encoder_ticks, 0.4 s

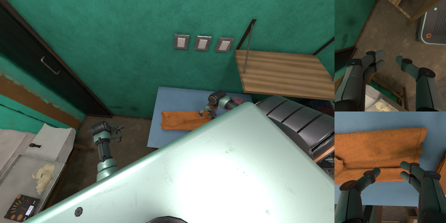R joints -22 44 95 42 -72 122, 306 -465 94, 0 -1 -100, -47 -88 1, 41, tips 0 -30 145, 12 28 147, -12 29 146. L joints 6 -8 79 -2 -76 0, 476 162 70, 14 -9 -99, -99 1 -14, 21, tips 0 20 145, 12 -19 147, -12 -19 147. Torso joints 926. Base. Head -28 62. Camera 109 -32 868, 41 -22 -88, -47 -88 0
1800,2546,3128,2525,1230,3434,41,0,-30,145,12,28,147,-12,29,146,2113,1963,2941,2021,1182,2046,21,0,20,145,12,-19,147,-12,-19,147,926,0,0,2048,1731,2754

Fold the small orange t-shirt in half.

1755,2607,3061,2603,1324,3386,41,0,-30,145,12,29,147,-12,29,146,2113,1963,2941,2021,1182,2047,21,0,20,146,12,-19,147,-12,-18,147,926,0,0,2048,1733,2754
